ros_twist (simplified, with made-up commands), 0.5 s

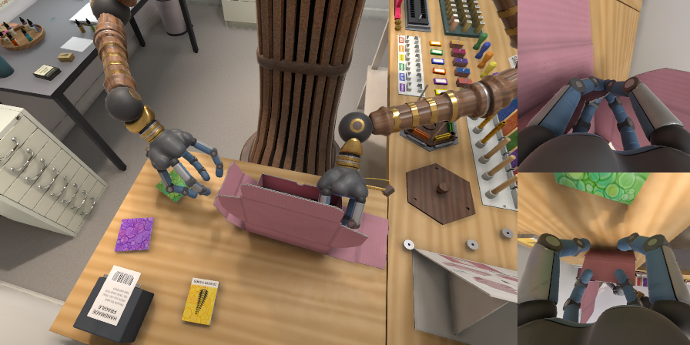R 552 -171 82, 21 64 -74, -66 65 37, 74, tips 0 -47 179, 47 0 179, 0 47 179, -47 0 179. L 613 200 54, 85 -1 -53, 38 71 59, 1, tips 0 10 177, 10 1 177, -1 -11 177, -12 -1 177. Base. Camera 863 107 728, -50 -18 -85, -26 96 -5

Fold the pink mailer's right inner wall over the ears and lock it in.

right_twist: {linear: {x: 0.006, y: 0.115, z: -0.020}, angular: {x: 0.25, y: -0.02, z: 0.01}}
right_gripper: {position: 0.075}
right_thumb: {thumb_x: 0.000, thumb_y: 0.000, thumb_z: 0.000}
right_index: {index_x: 0.000, index_y: 0.000, index_z: 0.000}
right_middle: {middle_x: 0.000, middle_y: 0.000, middle_z: 0.000}
right_ring: {ring_x: 0.000, ring_y: 0.000, ring_z: 0.000}
left_twist: {linear: {x: 0.002, y: 0.001, z: -0.001}, angular: {x: 0.00, y: 0.00, z: 0.00}}
left_gripper: {position: 0.000}
left_thumb: {thumb_x: 0.000, thumb_y: 0.000, thumb_z: 0.000}
left_index: {index_x: 0.000, index_y: 0.000, index_z: 0.000}
left_middle: {middle_x: 0.000, middle_y: 0.000, middle_z: 0.000}
left_ring: {ring_x: 0.000, ring_y: 0.000, ring_z: 0.000}
cmd_vel: {linear: {x: 0.000, y: 0.000}, angular: {z: 0.000}}
